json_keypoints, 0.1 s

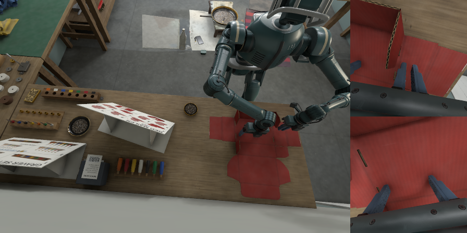R 494 -48 15, 9 0 -100, -1 100 0, 86. L 448 139 42, 7 -11 -99, 1 99 -11, 12. Base. Camera 773 -484 906, -38 -1 -93, -7 100 2
{"right": {"points": [482.5, -48.2, 134.9, 493.9, -101.0, 15.3, 493.2, 4.9, 15.4]}, "left": {"points": [439.8, 152.8, 161.2, 448.4, 155.1, 40.5, 448.0, 123.3, 44.1]}, "base": [0.0, 0.0, 0.000]}

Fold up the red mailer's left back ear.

{"right": {"points": [483.3, -49.4, 114.0, 494.0, -101.1, -6.1, 493.2, 4.7, -5.1]}, "left": {"points": [489.3, 161.2, 159.6, 495.4, 178.1, 37.5, 494.2, 120.4, 43.2]}, "base": [0.0, 0.1, 0.000]}
